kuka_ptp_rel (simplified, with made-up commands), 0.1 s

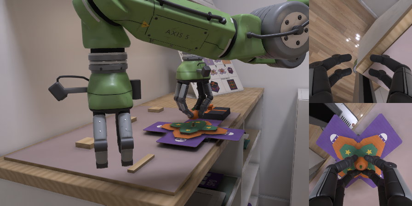R joints -40 -19 58 74 119 150 113, 368 43 942, -1 0 -100, 71 71 -1, 13, tips 19 -13 146, 18 16 146, -18 9 145, -18 -6 145. L joints 41 -26 80 52 131 133 -144, 372 452 943, 0 0 -100, 59 -80 0, 38, tips 19 27 130, 18 -27 131, -18 -27 131, -18 27 130. Torso joints 786. Base. Camera 111 828 1124, 43 -88 -18, -90 -43 -2

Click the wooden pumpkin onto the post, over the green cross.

R: PTP_REL {A1 0.40, A2 -0.21, A3 -0.46, A4 0.47, A5 0.39, A6 -0.47, A7 -0.01}
R: GRIP(0.0)
L: GRIP(37.6)
